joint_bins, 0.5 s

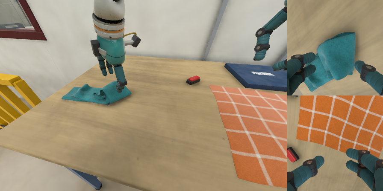R joints 88 55 -71 91 93 -89 -148, 500 -178 169, -1 1 -100, -93 -38 0, 37, tips 0 -27 145, 12 27 147, -12 26 147. L joints 89 56 -92 114 -111 82 -46, 442 212 77, 21 27 -94, -55 -76 -34, 66, tips 0 42 146, 12 -41 147, -12 -41 146. Torso joints 483. Base. Head 18 39. Camera 190 26 250, 74 24 -63, 31 -95 0

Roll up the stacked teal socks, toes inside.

128 128 128 128 128 128 128 75 128 128 128 128 128 128 128 128 128 116 112 121 120 112 127 145 98 128 123 128 128 133 128 128 133 128 128 128 128 128 128 128
